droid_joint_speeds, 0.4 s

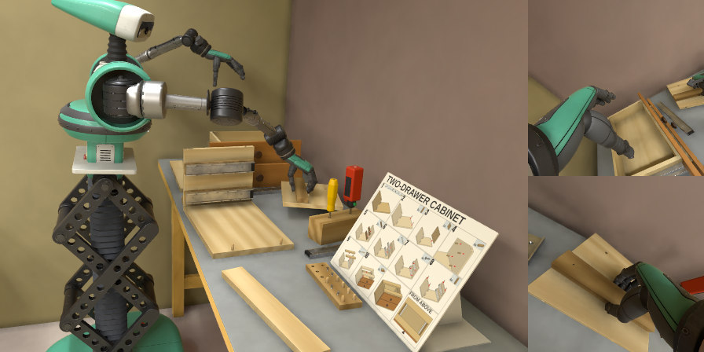R joints 93 15 -117 65 60 -54 83, 642 -79 76, 0 0 -100, 97 -24 0, 33, tips 16 23 124, 20 72 126, 3 71 125, -13 70 121, -27 66 110. L joints 86 90 -54 125 83 -66 41, 454 299 413, 25 -18 -95, -97 0 -26, 96, tips 15 12 123, 21 -106 124, 4 -106 125, -13 -107 122, -28 -104 102. Torso joints 318. Base. Camera -10 -1664 646, 29 91 -30, 96 -29 5

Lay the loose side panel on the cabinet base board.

[0.01, 0.16, 0.00, 0.16, -0.09, 0.14, -0.03, 0.81, 0.000, 0.000, 0.000, 0.000, 0.000, 0.000, 0.000, 0.000, 0.000, 0.000, 0.000, 0.000, 0.000, 0.000, 0.000, 0.00, 0.00, 0.00, 0.01, -0.01, 0.00, 0.01, 0.00, 0.000, 0.000, 0.000, 0.000, 0.000, 0.000, 0.000, 0.000, 0.000, 0.000, 0.000, 0.000, 0.000, 0.000, 0.000, 0.001, 0.000, 0.000, 0.000]
